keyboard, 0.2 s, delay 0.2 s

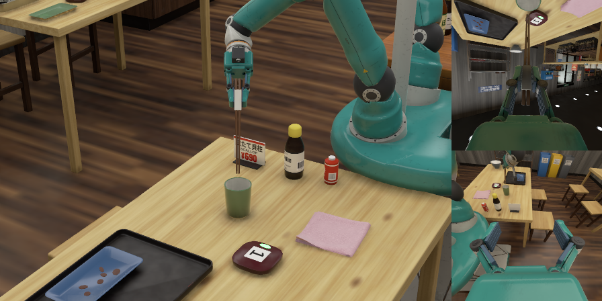R 201 654 2248, -52 31 -80, -85 -11 51, 96. L 16 748 1670, -3 50 -87, 100 0 -3, 16. Camera 1020, -1 47 88, 100 2 0

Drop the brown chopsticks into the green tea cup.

L> f23 s1 x2
